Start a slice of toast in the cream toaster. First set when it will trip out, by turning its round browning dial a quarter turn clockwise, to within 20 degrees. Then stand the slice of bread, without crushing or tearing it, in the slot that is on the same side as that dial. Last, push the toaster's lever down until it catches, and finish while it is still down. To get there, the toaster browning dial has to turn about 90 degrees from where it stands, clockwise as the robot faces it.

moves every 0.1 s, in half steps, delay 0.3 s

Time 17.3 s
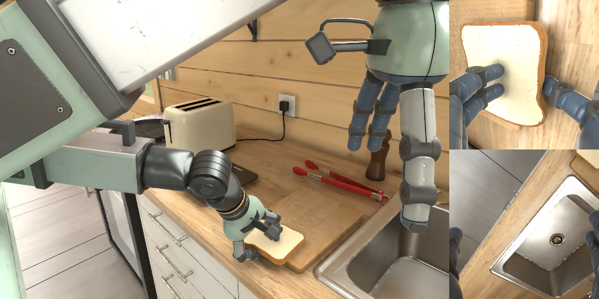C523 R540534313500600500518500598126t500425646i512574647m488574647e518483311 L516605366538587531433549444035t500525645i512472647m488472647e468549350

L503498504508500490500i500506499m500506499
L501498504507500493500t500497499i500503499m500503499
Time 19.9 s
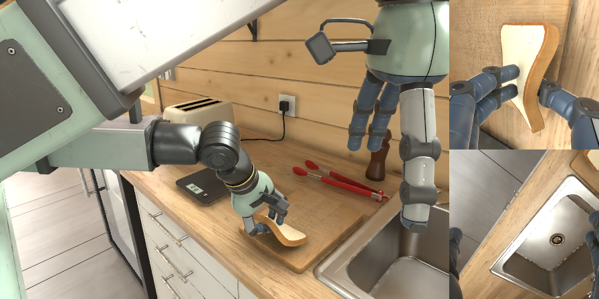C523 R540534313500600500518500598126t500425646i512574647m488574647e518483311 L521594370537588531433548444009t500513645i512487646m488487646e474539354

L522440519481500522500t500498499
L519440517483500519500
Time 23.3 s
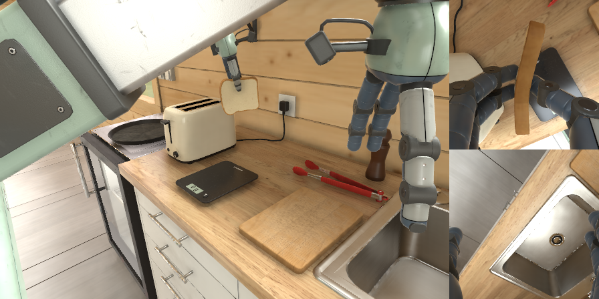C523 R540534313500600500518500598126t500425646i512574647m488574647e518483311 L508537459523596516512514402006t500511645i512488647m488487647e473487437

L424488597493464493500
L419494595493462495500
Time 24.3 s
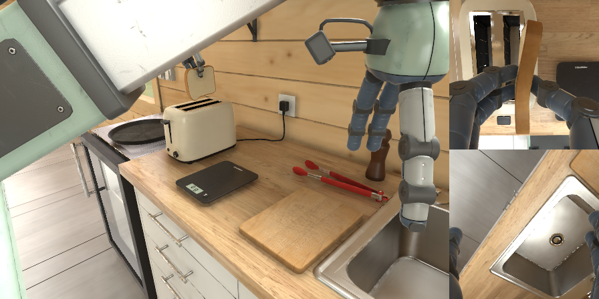C523 R540534313500600500518500598126t500425646i512574647m488574647e518483311 L475534499523596519561501421006t500511645i512488647m488487647e446484470

hold
hold
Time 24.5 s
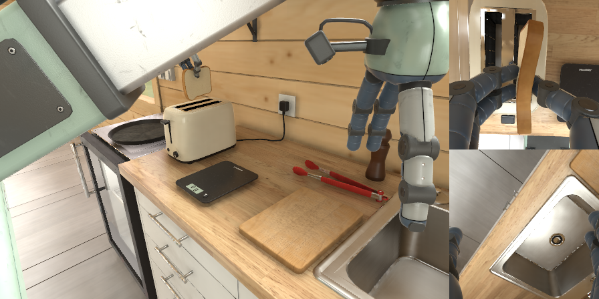C523 R540534313500600500518500598126t500425646i512574647m488574647e518483311 L473534501522596519564500423006t500511645i512488647m488487647e444484471

L500498498
hold
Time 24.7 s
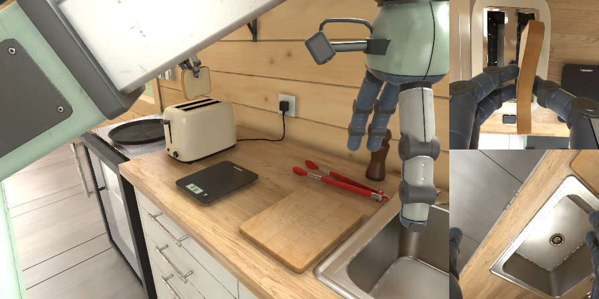C523 R540534313500600500518500598126t500425646i512574647m488574647e518483311 L473534502522596519564500423006t500511645i512488647m488487647e444484472

L499498496
L499498496
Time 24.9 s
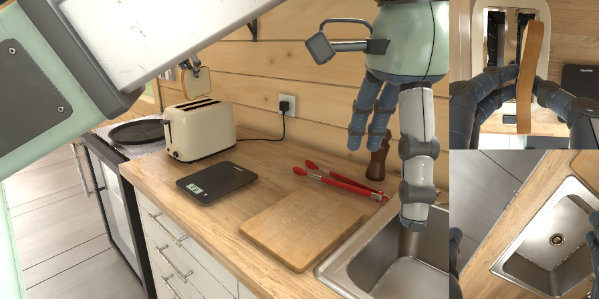C523 R540534313500600500518500598126t500425646i512574647m488574647e518483311 L473534502522596519564500424006t500511645i512488647m488487647e444484472

hold
hold
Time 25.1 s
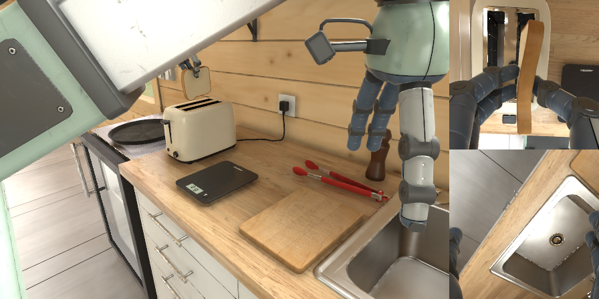C523 R540534313500600500518500598126t500425646i512574647m488574647e518483311 L473534501522596519564500423006t500511645i512488647m488487647e444484471

L500498500
hold
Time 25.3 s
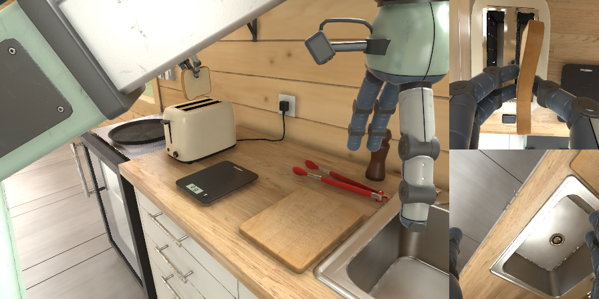C523 R540534313500600500518500598126t500425646i512574647m488574647e518483311 L473534501522596519564500423006t500511645i512488647m488487647e444484471

hold
hold
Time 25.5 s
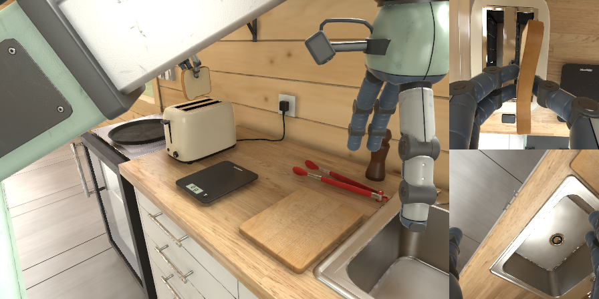C523 R540534313500600500518500598126t500425646i512574647m488574647e518483311 L473534501522596519564500423006t500511645i512488647m488487647e444484471

hold
L500506500
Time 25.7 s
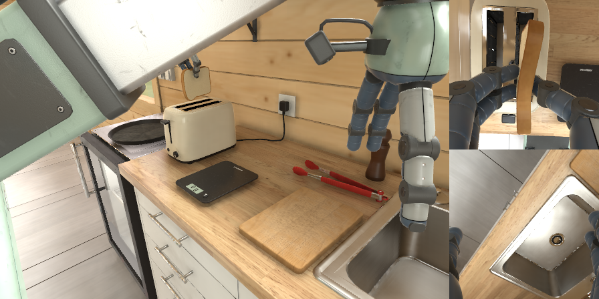C523 R540534313500600500518500598126t500425646i512574647m488574647e518483311 L473534501522596519564500423006t500511645i512488647m488487647e444484471

L500514502
L503532504
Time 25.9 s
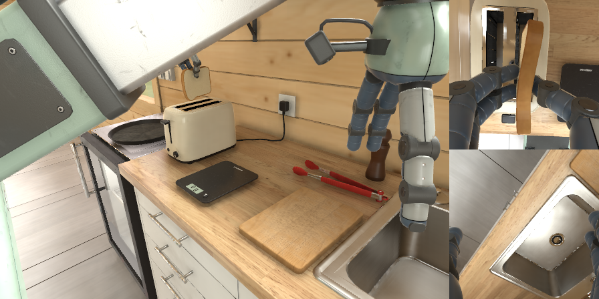C523 R540534313500600500518500598126t500425646i512574647m488574647e518483311 L473534501522596519564500423006t500511645i512488647m488487647e444484471

L503546506
L505554505498500500500
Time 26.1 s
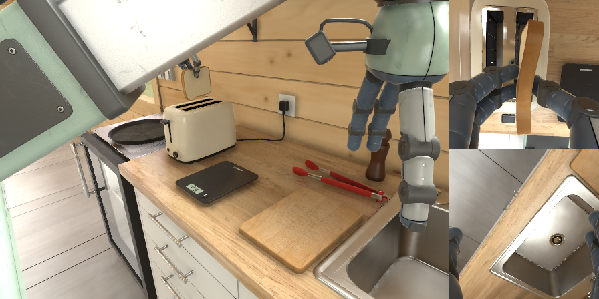C523 R540534313500600500518500598126t500425646i512574647m488574647e518483311 L473534501522596519564500423006t500511645i512488647m488487647e444484471

L505556505
L505554505496500503500
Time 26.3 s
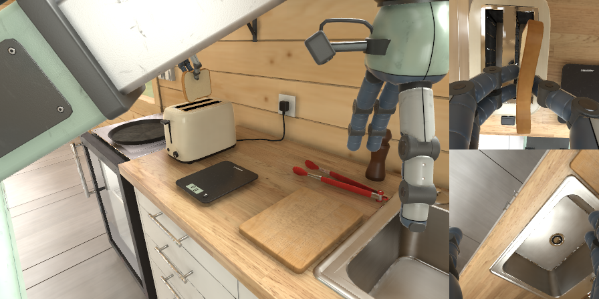C523 R540534313500600500518500598126t500425646i512574647m488574647e518483311 L473537501522596519564500423006t500511645i512488647m488487647e444486471

L505550505497500505500
L505548503495500507500
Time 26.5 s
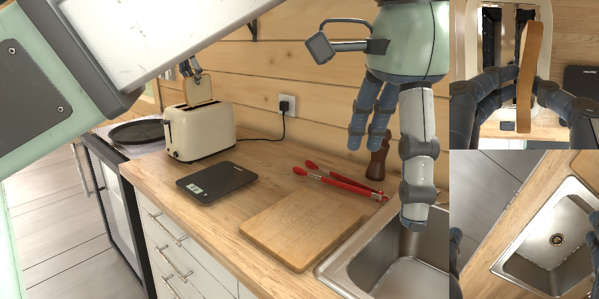C523 R540534313500600500518500598126t500425646i512574647m488574647e518483311 L473542502522596519564500423006t500511645i512488647m488487647e445490472

L505546503495500507500
L505544503495500505500
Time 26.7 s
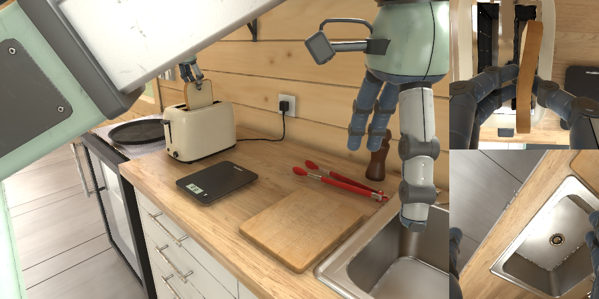C523 R540534313500600500518500598126t500425646i512574647m488574647e518483311 L474547502522596518564500423006t500511645i512488647m488487647e445495472

L505540503495500505500
L505530503
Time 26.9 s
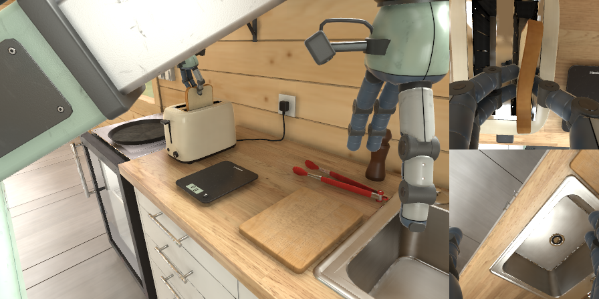C523 R540534313500600500518500598126t500425646i512574647m488574647e518483311 L474551502520597517564500423006t500511645i512488647m488487647e447498474

L502522502
hold
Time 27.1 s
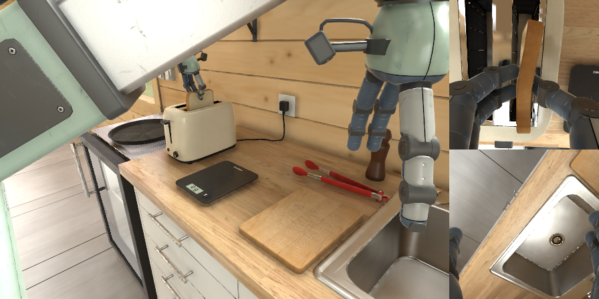C523 R540534313500600500518500598126t500425646i512574647m488574647e518483311 L475555503518597515564500423006t500511645i512488647m488487647e448501475

hold
hold
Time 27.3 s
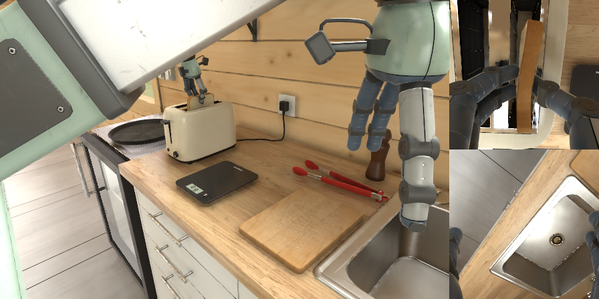C523 R540534313500600500518500598126t500425646i512574647m488574647e518483311 L475558503517598514564500423006t500511645i512488647m488487647e449504476

hold
hold
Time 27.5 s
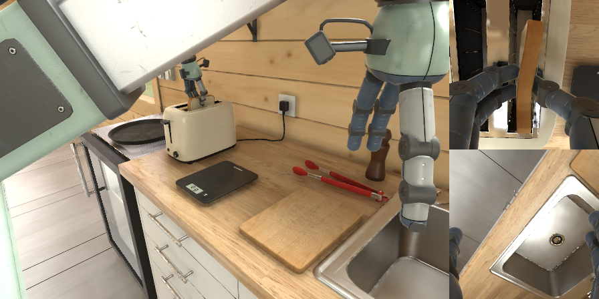C523 R540534313500600500518500598126t500425646i512574647m488574647e518483311 L475560503516598514564500423006t500511645i512488647m488487647e450505476

L498498502
hold
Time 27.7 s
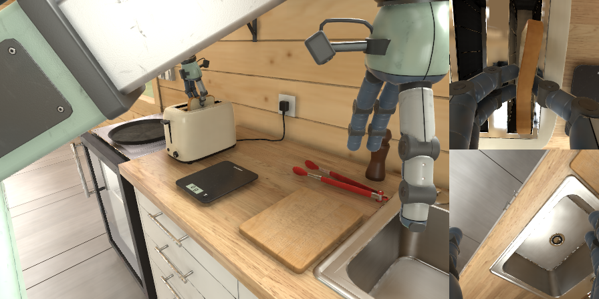C523 R540534313500600500518500598126t500425646i512574647m488574647e518483311 L475560503516598514564500423006t500511645i512488647m488487647e450505476

hold
hold
Lt500500501
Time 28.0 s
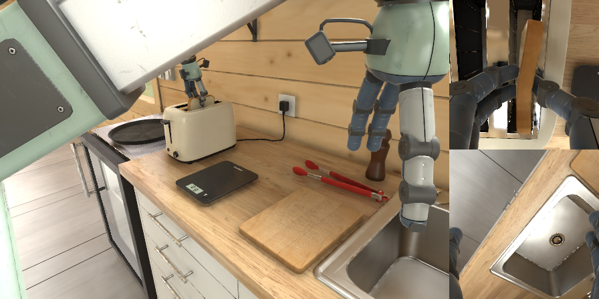C523 R540534313500600500518500598126t500425646i512574647m488574647e518483311 L475560503516598514564500423006t500511645i512488647m488487647e450505476

L500498500500500502500t500503501i500498500m500498500
Lt500508500i500493500m500494500
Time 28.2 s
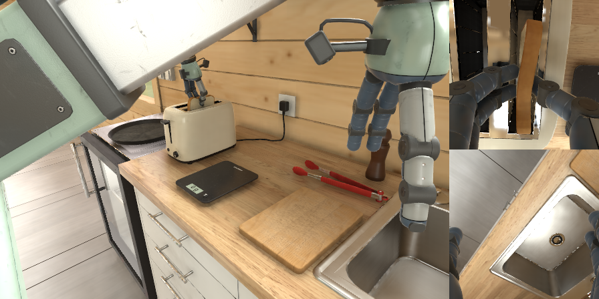C523 R540534313500600500518500598126t500425646i512574647m488574647e518483311 L475560503516598514564500423006t500511645i512488647m488487647e449505476

Lt500511500i500491500m500491500
Lt500509500
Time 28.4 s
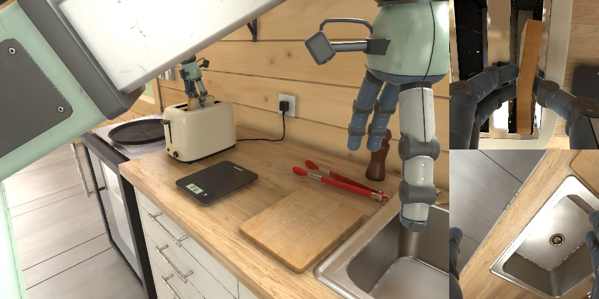C523 R540534313500600500518500598126t500425646i512574647m488574647e518483311 L475560503516598514564500423007t500511646i512488647m488487647e449505476

hold
L498500500i500498500m500496500
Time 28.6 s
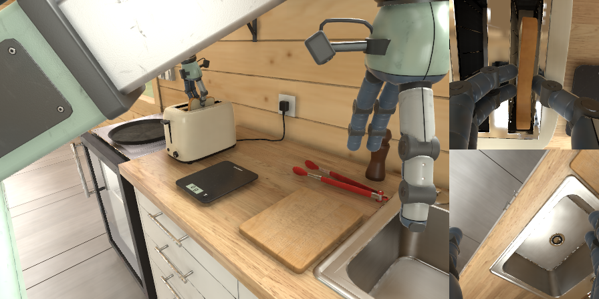C523 R540534313500600500518500598126t500425646i512574647m488574647e518483311 L475560503516598514564500423015t500516646i512484647m488484647e450505476

hold
L498498500
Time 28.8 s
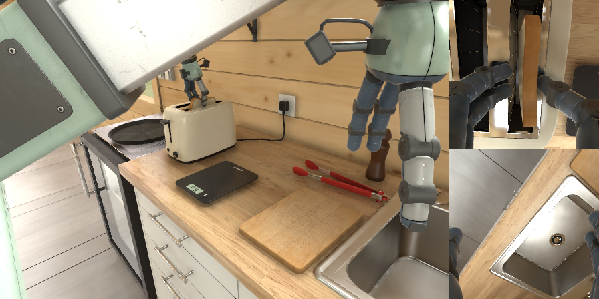C523 R540534313500600500518500598126t500425646i512574647m488574647e518483311 L475560503516598514564501423025t500522646i512480647m488480646e450505476

L500488500500500498500
L500474500502500498500
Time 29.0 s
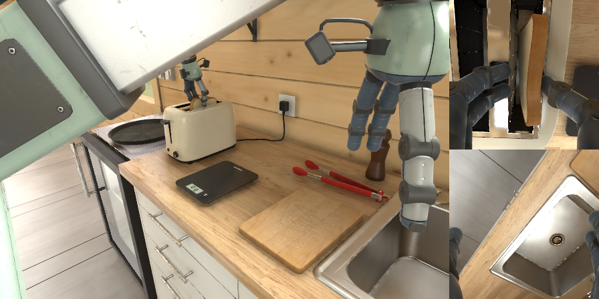C523 R540534313500600500518500598126t500425646i512574647m488574647e518483311 L475560503516598514564501423027t500523646i512478647m488478646e450505476

L498452498504502497500
L491436495508504497500t500494500i500505500m500504500
L478436488511512496500
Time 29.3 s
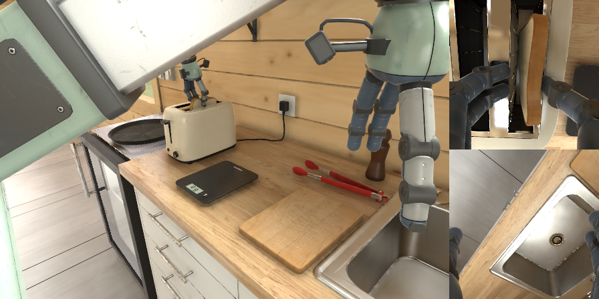C523 R540534313500600500518500598126t500425646i512574647m488574647e518483311 L475560503516598514564500423028t500523646i512478647m488477646e450505476

L464448478514520498500t500494500i500505500m500504500
L448466469518528501500t500494500i500505500m500504500
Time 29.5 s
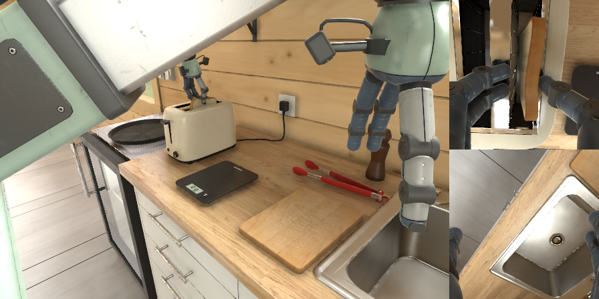C523 R540534313500600500518500598126t500425646i512574647m488574647e518483311 L475556503517598514564500423028t500523646i512478647m488477646e449502476

L439480462521534502500t500494500i500505500m500504500
L434492461523538506500t500494500i500505500m500504500
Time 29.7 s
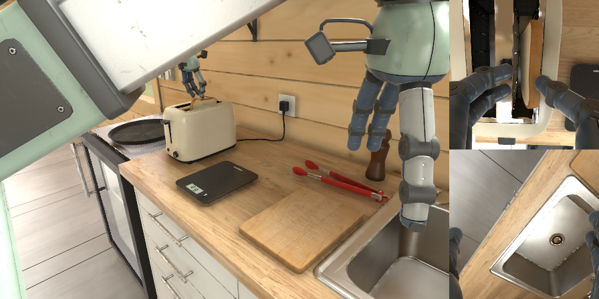C523 R540534313500600500518500598126t500425646i512574647m488574647e518483311 L474550503518597517562502422021t500519646i512481647m488480646e447497474

L434498461521540506500t500494500i500506500m500504500
L439502462522540508500t500494500i500506500m500504500
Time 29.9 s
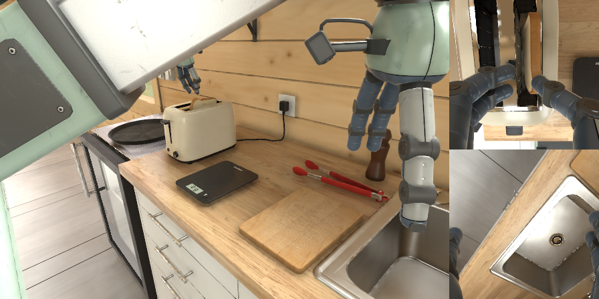C523 R540534313500600500518500598126t500425646i512574647m488574647e518483311 L470547500520596520556506417016t500516646i512484647m488482646e443495469

L443506463524538508500t500495500i500506500m500504501
L447510467524538510500i500506499m500505500
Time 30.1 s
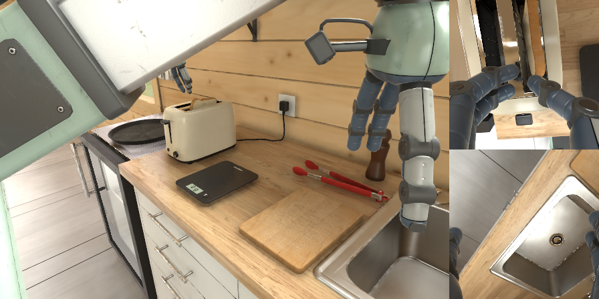C523 R540534313500600500518500598126t500425646i512574647m488574647e518483311 L464546497521595525547512412009t500512646i512487647m488484646e436495463

L450514468524538512500i500504500m500505500
L452516472524538512500i500502500m500506500
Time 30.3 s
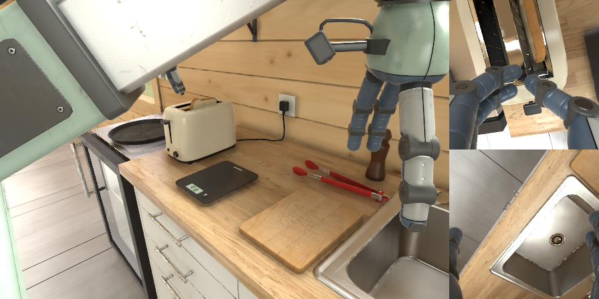C523 R540534313500600500518500598126t500425646i512574647m488574647e518483311 L459546494522593528535519408003t500508646i512490647m488486646e431497458

L455520473524536512500m500505500
L457522475525536514500t500498499i500502499m500501499
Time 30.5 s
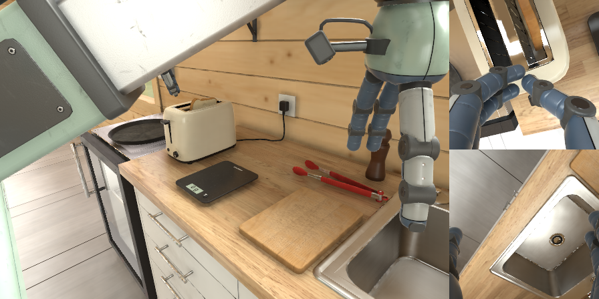C523 R540534313500600500518500598126t500425646i512574647m488574647e518483311 L454547491523592533524527407000t500506646i512494647m488489647e425499452

L461524476523536514500
L466526480523536516500
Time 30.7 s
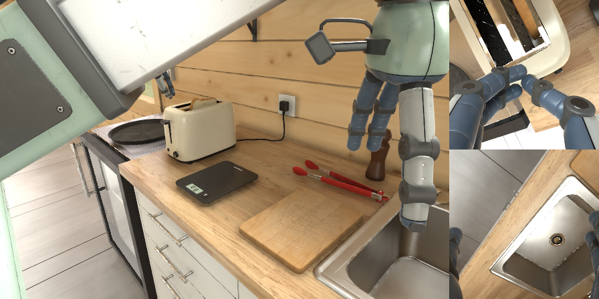C523 R540534313500600500518500598126t500425646i512574647m488574647e518483311 L450548488524590537512535407000t500506646i512495647m488492647e421501447

L468528481523534516500
L473530484525534516500i500502499
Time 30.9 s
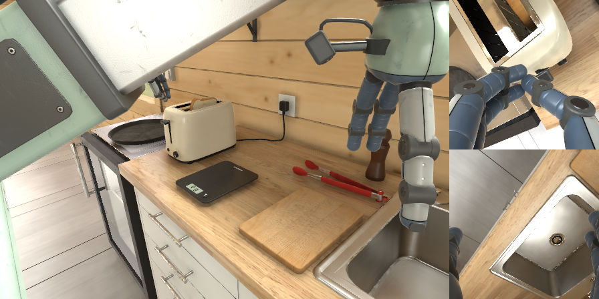C523 R540534313500600500518500598126t500425646i512574647m488574647e518483311 L447550486525588541501542409000t500506646i512495647m488494647e417504442

L477530486523532514500
L487532494520526511500
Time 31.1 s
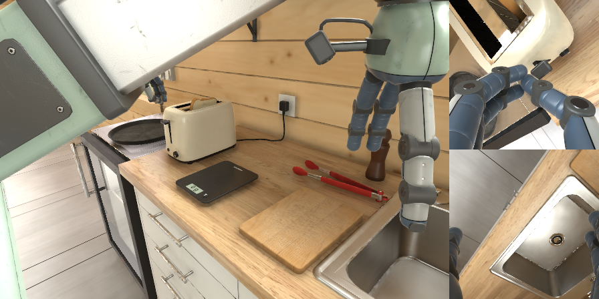C523 R540534313500600500518500598126t500425646i512574647m488574647e518483311 L443553484526586544489548413000t500505646i512495647m488493646e413507438

L499534504516520509500
L515536514513512506500
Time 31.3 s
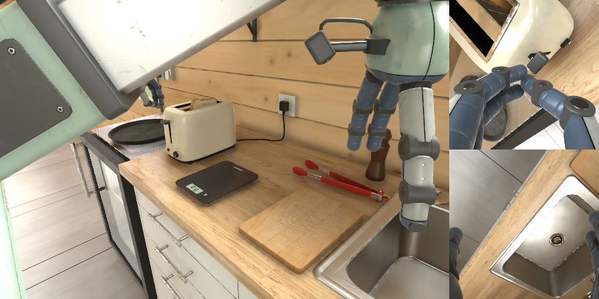C523 R540534313500600500518500598126t500425646i512574647m488574647e518483311 L441555483526584548477553418000t500505646i512495647m488493646e410510434

L524536520509506503500
L526530520
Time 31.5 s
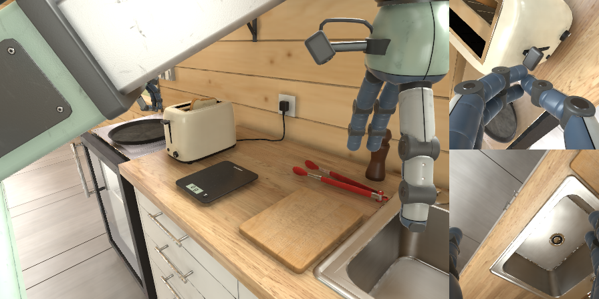C523 R540534313500600500518500598126t500425646i512574647m488574647e518483311 L439558482527582551468557424000t500505646i512495647m488493646e408514432

L519520517502502498500
L512510508
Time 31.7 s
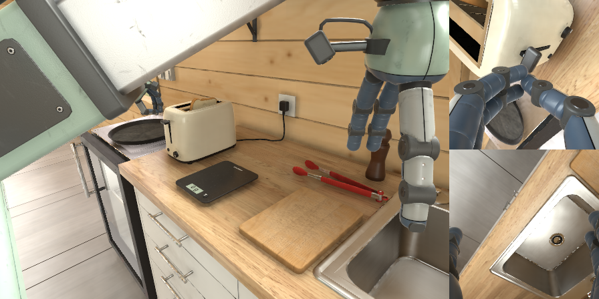C523 R540534313500600500518500598126t500425646i512574647m488574647e518483311 L440561483528580553463560429000t500505646i512495647m488493646e408517431

L505504503
hold
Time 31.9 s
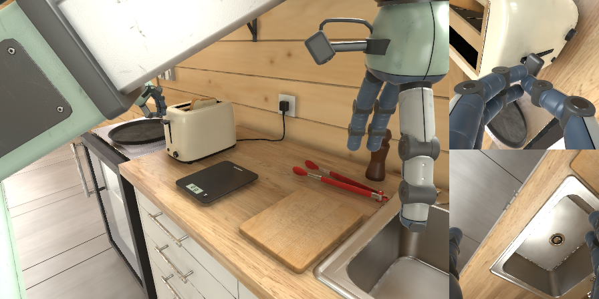C523 R540534313500600500518500598126t500425646i512574647m488574647e518483311 L443564485528579554463561430000t500505646i512495647m488493646e410520432

hold
hold
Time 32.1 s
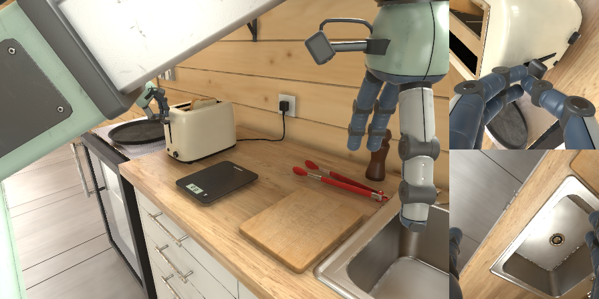C523 R540534313500600500518500598126t500425646i512574647m488574647e518483311 L444565486529579554463561430000t500505646i512495647m488493646e411521433

L498506500t500497499i500503499m500502500
L498516500
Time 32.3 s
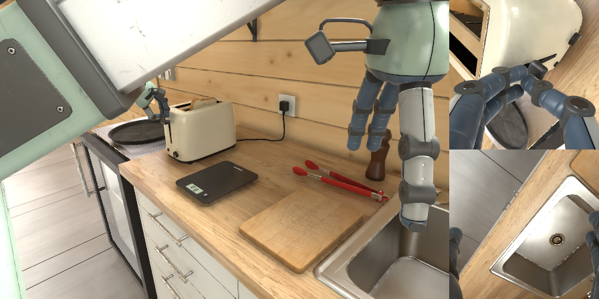C523 R540534313500600500518500598126t500425646i512574647m488574647e518483311 L444566486529579554463561430000t500505646i512495647m488493646e411521433

L498530500
L500542500m500501500
L500550500t500498499
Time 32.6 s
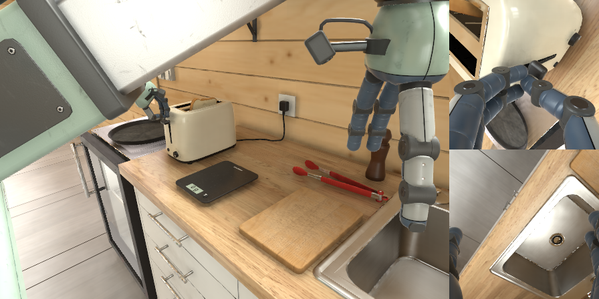C523 R540534313500600500518500598126t500425646i512574647m488574647e518483311 L444566486529579554463561430000t500505646i512496647m488493646e411521433

L500552500i500502499
L500552500t500499499m500500499
